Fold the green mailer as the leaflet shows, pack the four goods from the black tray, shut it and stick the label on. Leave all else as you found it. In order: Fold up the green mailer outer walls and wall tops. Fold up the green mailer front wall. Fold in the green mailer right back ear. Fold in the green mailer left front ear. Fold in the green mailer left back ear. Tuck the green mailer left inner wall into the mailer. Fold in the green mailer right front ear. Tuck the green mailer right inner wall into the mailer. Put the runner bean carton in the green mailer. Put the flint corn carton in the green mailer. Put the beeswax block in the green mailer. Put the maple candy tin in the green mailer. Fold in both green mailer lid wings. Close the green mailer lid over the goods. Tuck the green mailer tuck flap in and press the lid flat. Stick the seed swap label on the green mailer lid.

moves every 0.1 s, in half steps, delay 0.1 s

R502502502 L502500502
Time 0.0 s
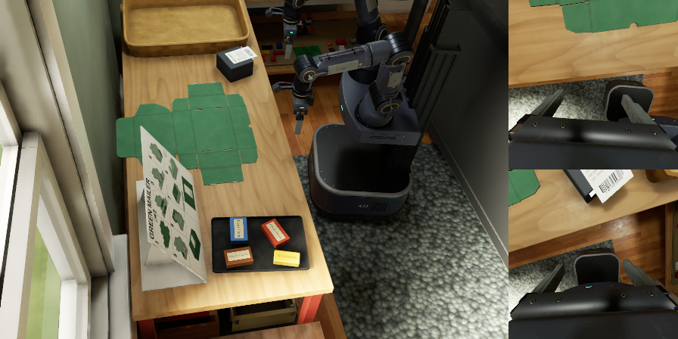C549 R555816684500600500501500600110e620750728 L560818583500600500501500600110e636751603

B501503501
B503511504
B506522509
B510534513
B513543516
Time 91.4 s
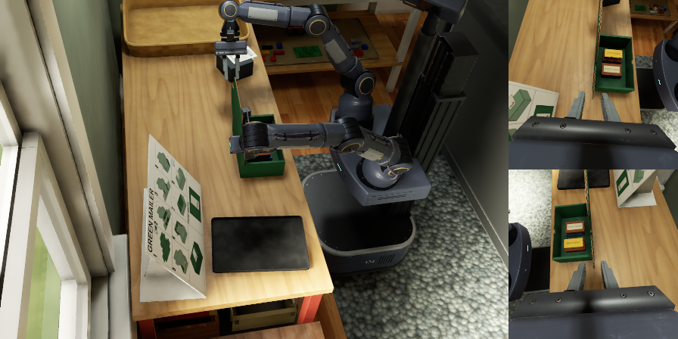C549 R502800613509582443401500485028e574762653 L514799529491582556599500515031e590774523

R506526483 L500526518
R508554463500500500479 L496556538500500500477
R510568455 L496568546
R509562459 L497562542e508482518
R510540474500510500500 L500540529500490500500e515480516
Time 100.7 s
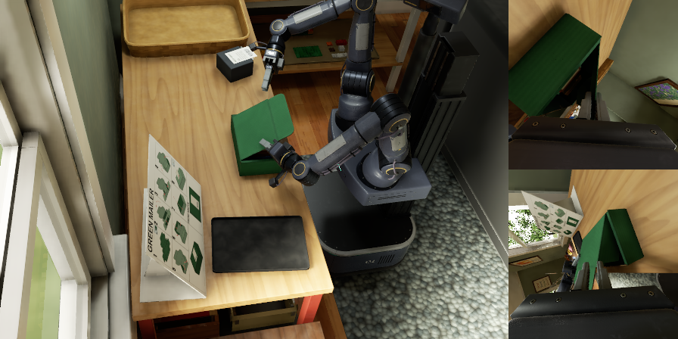C549 R532807611478553418514585551006e614746669 L530822558445528579447416493007e618753528

R537450490544474542500
R533458481544472542500 L500502498
R529468471546474543500
R528482457546474543500
R526496448544474542500
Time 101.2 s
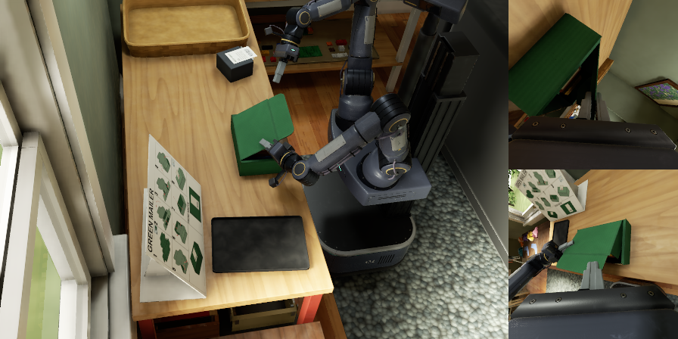C549 R541795606471573438469554578000e622751688 L530821558445528579447416493007e618753527

R522504437542474542500
R517510432539476537500
R513514429532480532500
R512518427525484526500
R508524426517490518500
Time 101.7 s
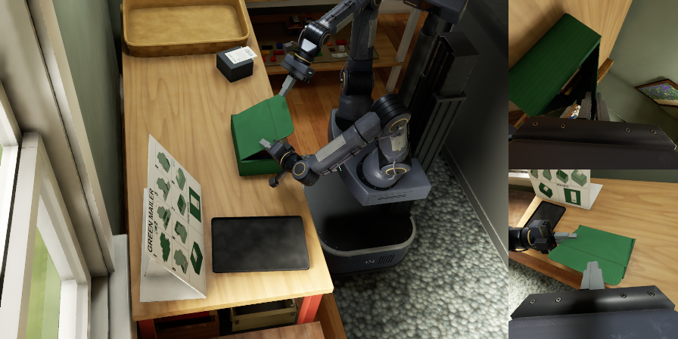C549 R545796588456579458440510580000e621747676 L530821558445528579447416492007e618753528

R506528426510494510500
R502532425e502492415
R503534429
R509532459500500500500
R515528487
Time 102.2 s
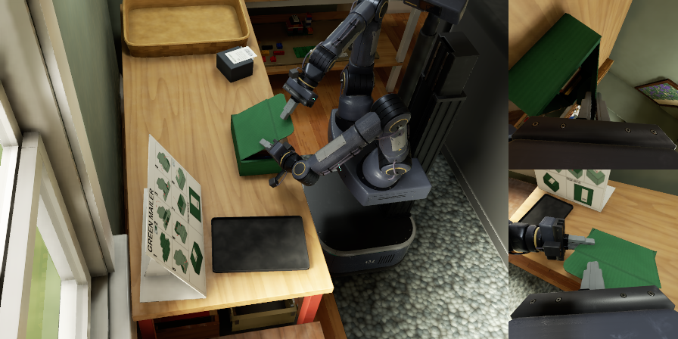C549 R546804568452579461437500578000e621744654 L530821558445528579447416492007e618753528

R518526502
R516526501
R515534497
R511542498
R504548499
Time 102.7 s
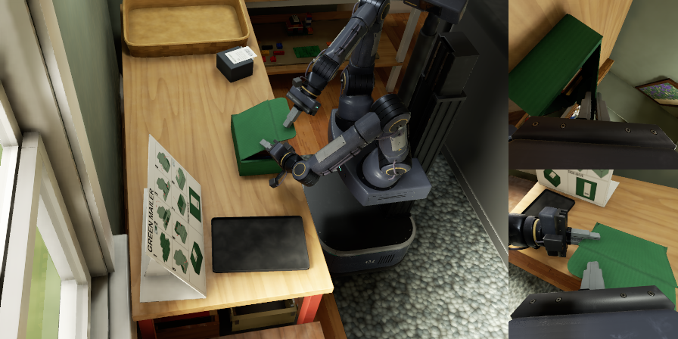C549 R550811567452578461437500578000e622744651 L531822558445528579447415493007e618753528

R498554502
R495558505
R494558509
R488550510
R478542507 L502494500
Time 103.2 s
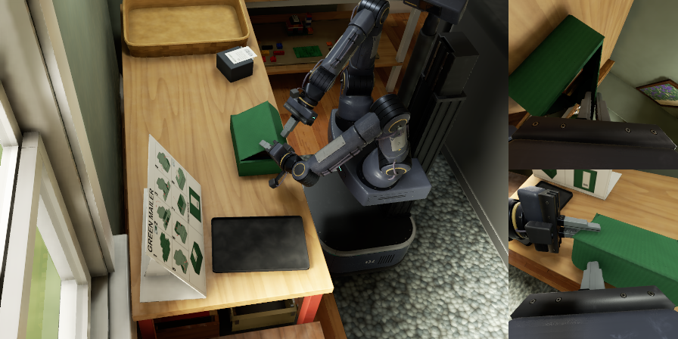C549 R548822567452578460437500577000e621744646 L530823558445529578447416494007e618753528

R485540505 L506500501504500509500
R495540505 L512510503500502516500
R501532504 L514516503500502520500
R501524504 L514518503499502522500
R503516505 L514522503496502526500
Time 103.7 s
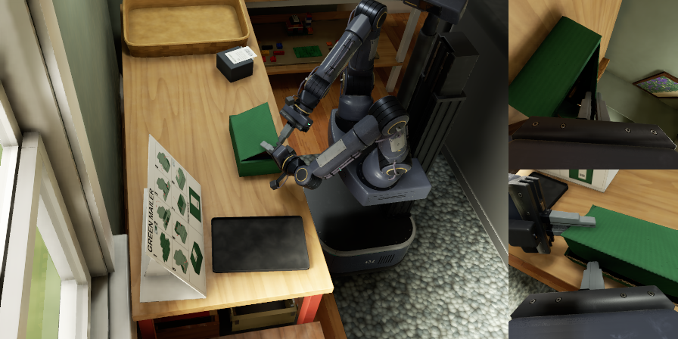C549 R546831567452579461437500577000e618745642 L531824558441522578459409494007e617754526

R505502507 L512526503496502528500
R510464521 L510520502498502518500
R510430537 L508512502
R498426555500502500500
R478440565502508498500
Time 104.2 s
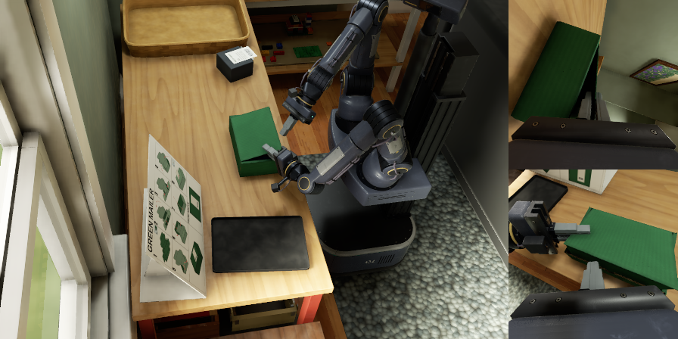C549 R548823573452579461437500578000e620744649 L533827558438514577473404496007e614757524

R451466567503514495500
R431492565504520491500
R418506566506526489500
R416510566506528489500
R416512564506526491500
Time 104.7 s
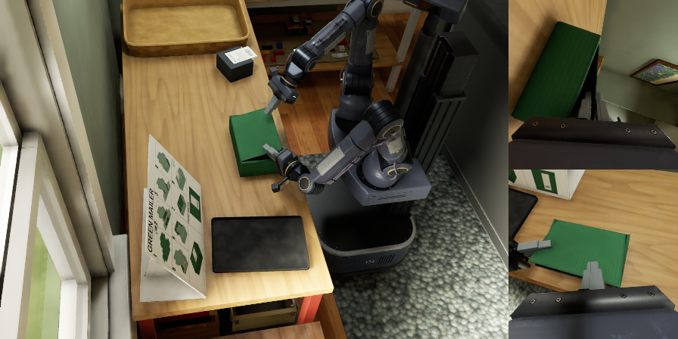C549 R531817591453584473452501587000e617744656 L533827558438514577473404496007e614757524

R422516559506524491500e464508459
R428522548506520493500e460510457
R435530537503516495500e458512460
R448542521501510496500
R461546510500506498500
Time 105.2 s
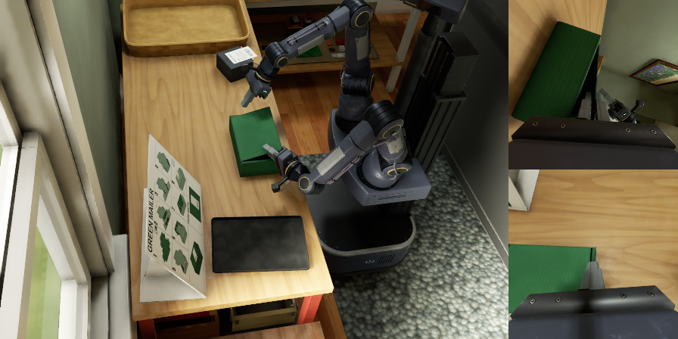C549 R511823604455588485469500595000e606746646 L533827558438514577473404496007e614757524

R479530502
R494512501
R500502500
R502500500
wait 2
R495514493500496500500 L502502500502502500510
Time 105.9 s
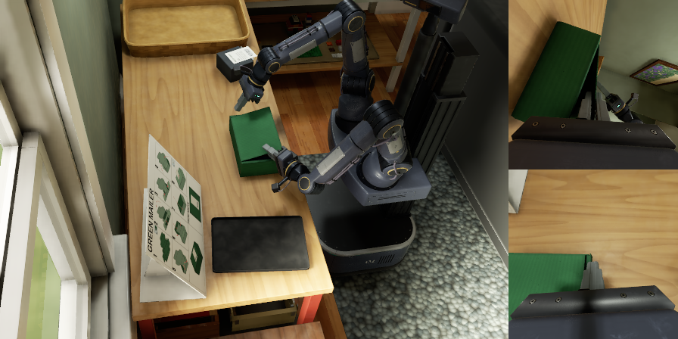C549 R507828604455588486470500595000e600749642 L533827558438514577473404496007e614757524

R490528488500492500500 L502500502502502500507
R492528490 L502498500
R498518498500498502500 L504496501
L505498497
L508500493
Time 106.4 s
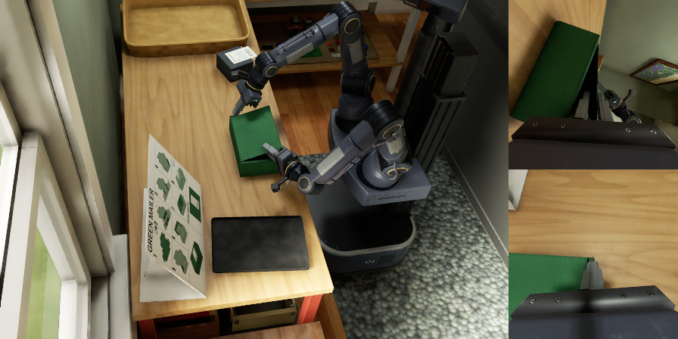C549 R505832602455588484467500594000e597750641 L533827558439514578473404496014e614756524

L519498480
L530494464
L533492450
R503504503 L533492442
R511474498502498500500 L533492434
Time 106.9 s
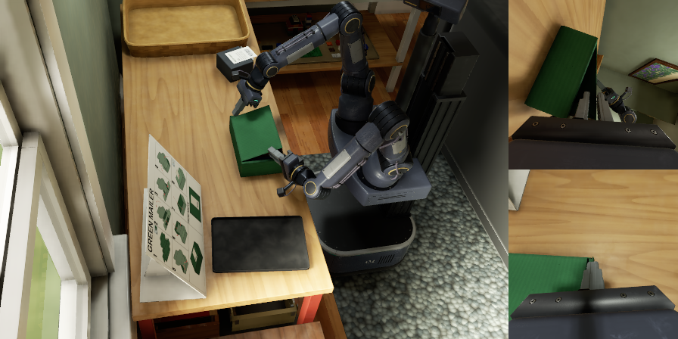C549 R505832602455588484467501594000e598750641 L538825551439514578473404496014e618756522

R524442493500494502500 L531488433498500500486
R547434482497488505500 L520462455496502499500
R570454470496484507500 L505440487490506498500
R584474461496480507500 L492446500479510495500
R589486458496480509500 L485466501467512493500
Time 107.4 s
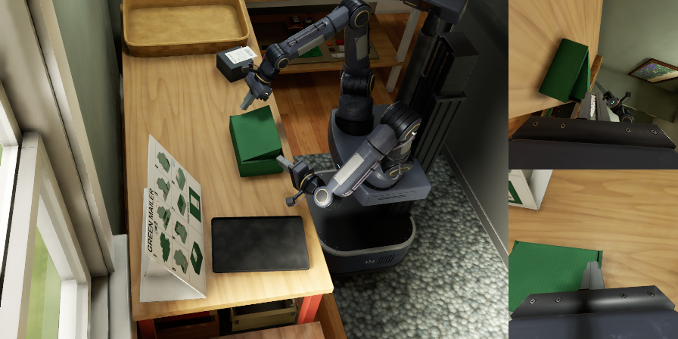C549 R515821598454586479459500591000e607746648 L544817538441517579472404500000e626753521

R585508457496484507500 L480488500457518489500
R574532461497488503500 L476502497450522487500
R544546475 L474512496446522486500e476496524
R516546491 L477510495443522488500
R502544500500500500500 L477508493444524486500
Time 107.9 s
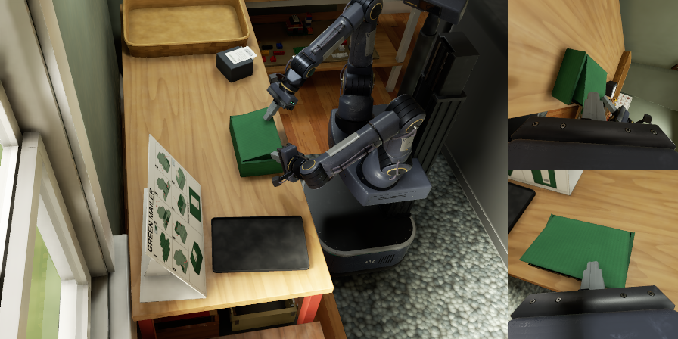C549 R534824587452583471448500585000e616744652 L538814537458554573466416543000e627751526

R500536502 L477508491444524486500
R502528502 L475510491444524486500
R502520502 L478508489446522486500
R502514502 L478504487446524486500
R502500502 L478502489447522488500
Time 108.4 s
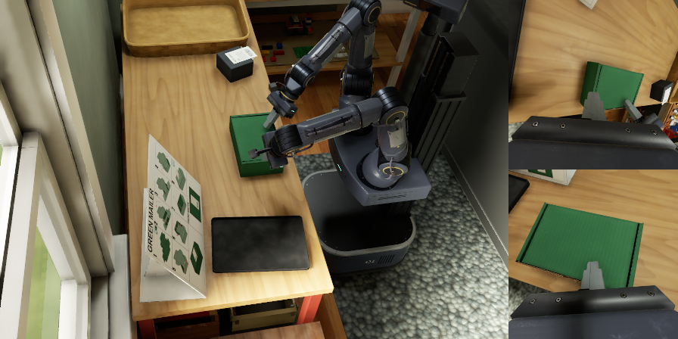C549 R534832587452583471448500585000e614745648 L531815534480589541472455585000e616752534

R502462502 L485502493467514493500
R502424509498502500530
R502434546484510499500 L502502498498500500500
R502470586470518496500
R500490611464524494500
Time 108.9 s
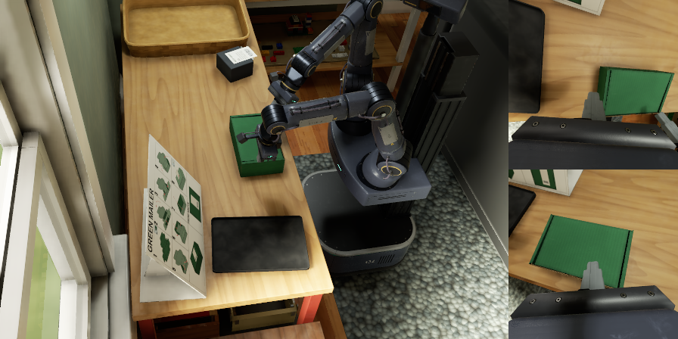C549 R534821591452582468450504587000e617744658 L528815532489598519480479596000e610753540

R502494613462524494500
R503494607462522494500
R503494609464524494500e534560632
R500492611464526494500
R501492609464524494500
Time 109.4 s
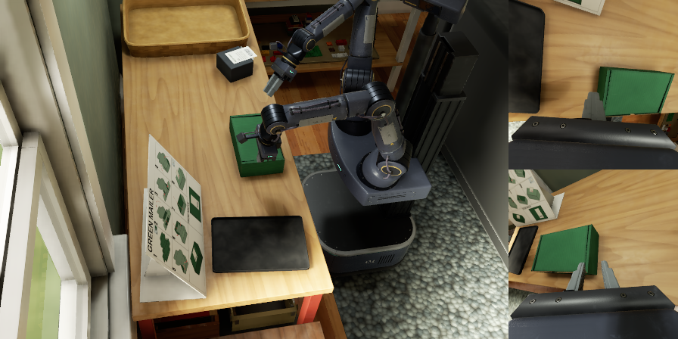C549 R535819621447570453471537588030e625754695 L528815532489598519480479596000e610753540

R500494613462524494500
R500496611462524494500
R500502611464524494500e556588570
R499508606464524494500
R497516606464524494500
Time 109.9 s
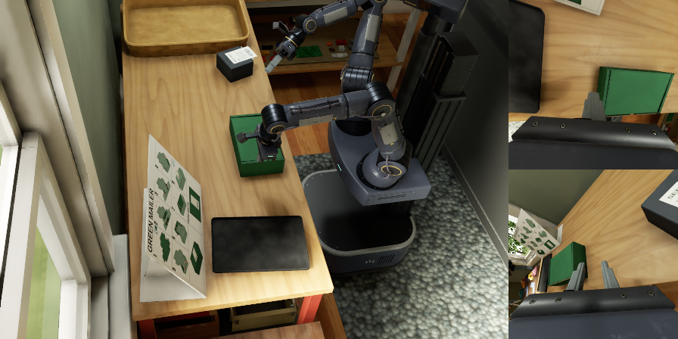C549 R535817651439555443492567574030e640777720 L528815533489598519480479596000e610753540

R496520610464524494500
R497522608464522494500
R496524610464524494500
R496524610464524494500e535576516
R497524608464524494500
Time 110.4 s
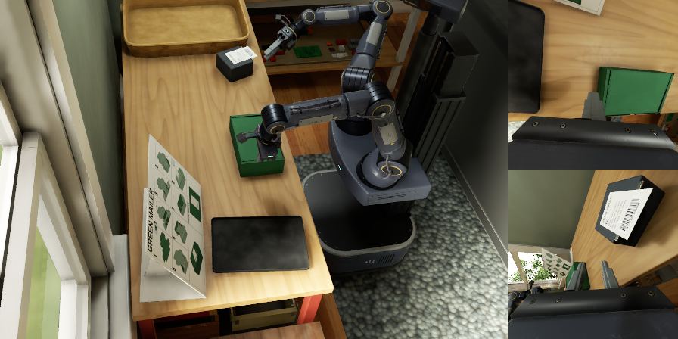C549 R534822681428538441510588546030e653800729 L528815533489598519480479596000e610753540

R494524601466522495500
R487524585470520496500
R475522550479516495500
R464518515488510497500
R474512498494504499500
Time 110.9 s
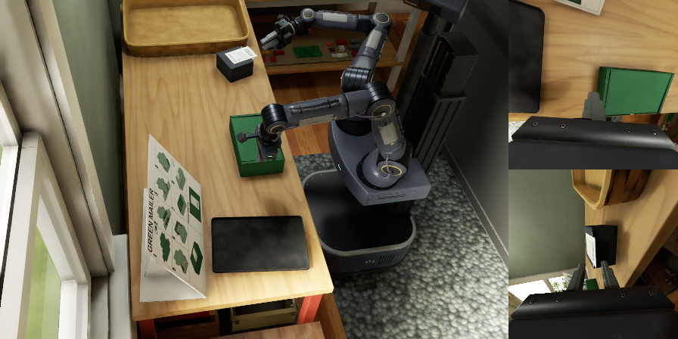C549 R530829705419525447520597516030e656815732 L528815533489598519480479596000e610753540

R490506498
hold
hold
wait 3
R503498497 L503502497
hold
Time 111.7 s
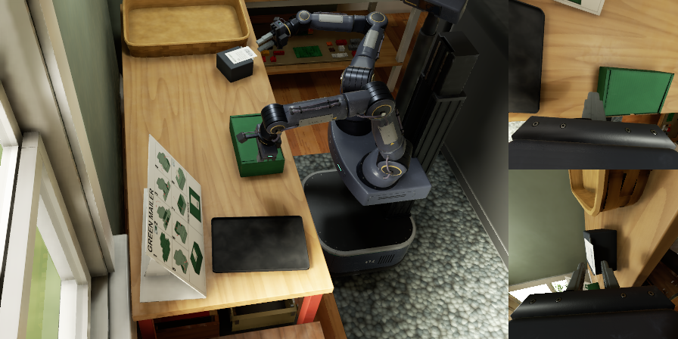C549 R527830705419524447521597513030e653816733 L528815533489598519480479596000e610753540

R503500497 L503502497
hold
hold
R484504488500500500494
R468508479
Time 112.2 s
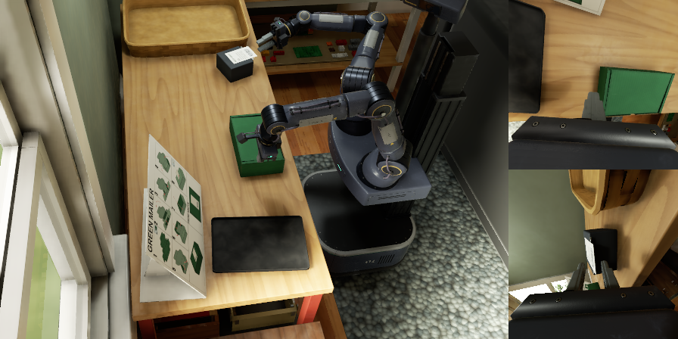C549 R527830704419524447521597513030e653816733 L528815532489598519480479596000e610753540

R464510476
R470508479
R479502483500500502492
R490496490
hold
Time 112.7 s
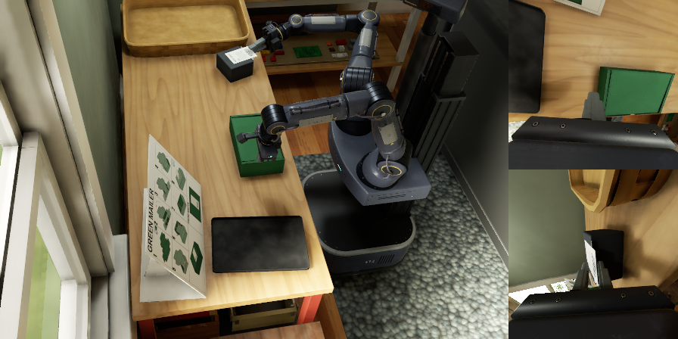C549 R518832699419524447520597513016e645815735 L528816532489598519480479596000e610753540

R500498498
R502500498502500500484
hold
R502500500500500500500
hold
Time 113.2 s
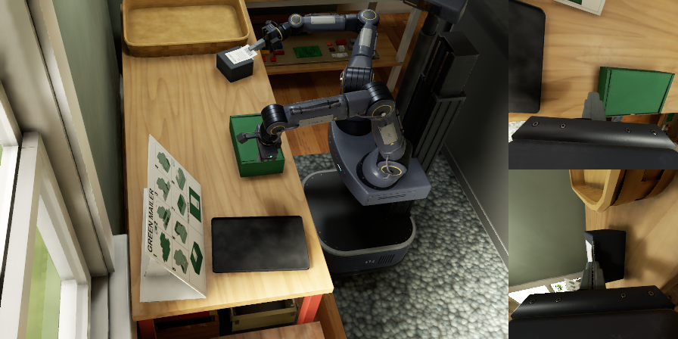C549 R518831699418524447520597513000e644815735 L528815532489598519480479596000e610753540

R504500501
R509500504
R517498508
R522496511
R526494514
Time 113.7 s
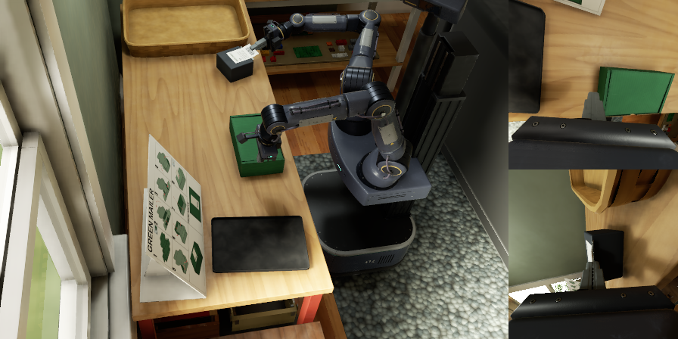C549 R520831700418524447520597513000e646815735 L528815532489598519480479596000e610753540

R536488522
R549478529
R565458541e558486478
R567446541e557484476
R543460526e534484483
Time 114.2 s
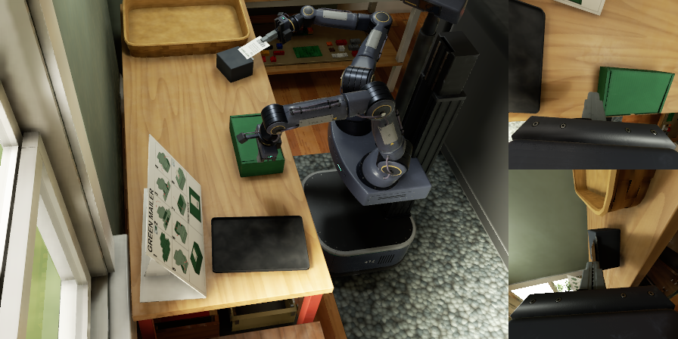C549 R532824708418524447520597513000e657814731 L528815532489598519480479596000e610753540

R517484508e511494494 L500502498
hold
hold
R502500498
hold
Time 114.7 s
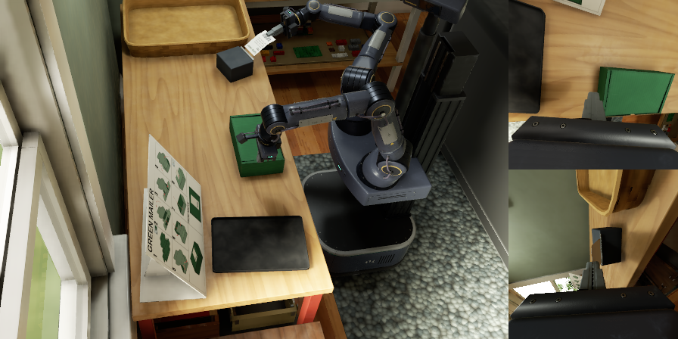C549 R536820711419524447520597513000e661812729 L527816532489598519480479596000e610753540

R502498492
R496486452500504500500
R492474406500508500500
R491474383500510500500
R491480381500508500500
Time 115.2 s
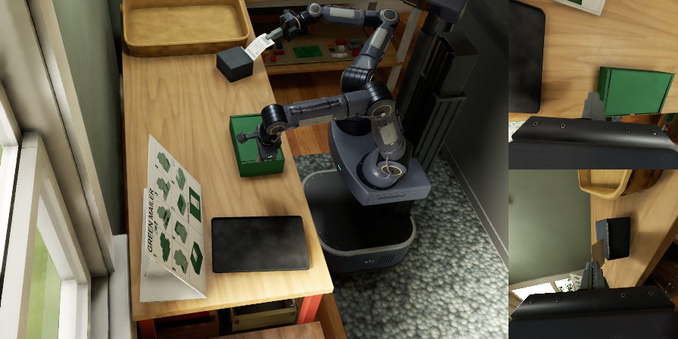C549 R534816697417524450521597512000e662807728 L527815532489598519480479596000e610753540

R493486384500508502500
R494488380500510502500
R494492380500510502500
R494494380500510502500
R495496382500508502500
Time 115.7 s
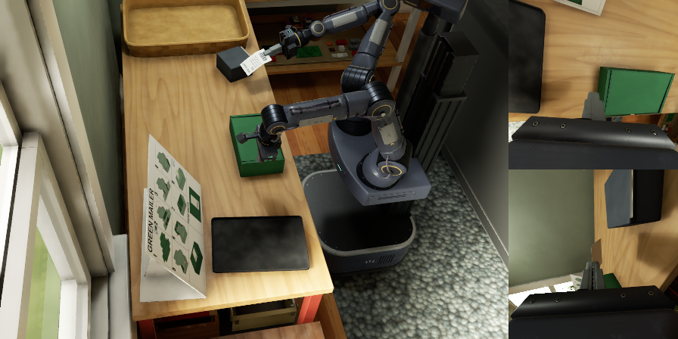C549 R532813665412524458521597510000e655786721 L527816532489598519480479596000e610753540

R496498378499508504500
R497500383497510503500
R499500381499510504500
R502502380499510504500
R503502382499510504500
